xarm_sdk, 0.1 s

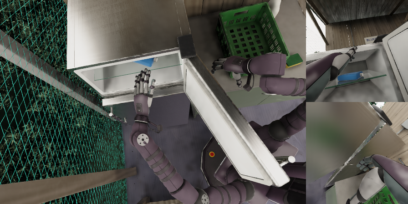R 443 -155 1282, 0 0 -100, 100 0 0, 114, tips 15 -24 137, 21 109 141, 4 109 141, -13 110 136, -28 111 118. L 683 77 1294, 19 -85 -48, -53 33 -78, 6, tips 61 -119 83, 24 -137 129, 4 -143 135, -15 -138 129, -36 -128 106. Camera 391 266 2145, 29 -14 -95, -78 -60 -15
right.set_servo_cartesian([442.7, -155.3, 1281.6, -179.9, 0.0, 90.0])
right.set_gripper_position(850)
right.move_thumb(15.1, -24.4, 137.4)
right.move_index(21.1, 109.2, 140.6)
right.move_middle(3.9, 109.5, 140.5)
right.move_ring(-12.5, 110.0, 135.9)
right.move_little(-28.1, 111.1, 118.1)
left.set_servo_cartesian([683.0, 76.8, 1294.0, -121.7, -22.8, -154.0])
left.set_gripper_position(46)
left.move_thumb(61.0, -118.5, 82.8)
left.move_index(23.6, -136.7, 129.1)
left.move_middle(4.3, -142.7, 135.4)
left.move_ring(-15.3, -137.8, 128.5)
left.move_little(-36.0, -128.4, 105.5)

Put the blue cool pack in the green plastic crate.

right.set_servo_cartesian([442.6, -155.0, 1281.7, -179.9, 0.1, 90.0])
left.set_servo_cartesian([695.9, 66.3, 1286.9, -123.1, -20.2, -152.2])
left.set_gripper_position(49)
left.move_thumb(61.1, -118.7, 82.9)
left.move_index(23.5, -136.7, 129.1)
left.move_middle(4.3, -143.0, 135.4)
left.move_ring(-15.4, -137.8, 128.6)
left.move_little(-35.9, -128.4, 105.7)
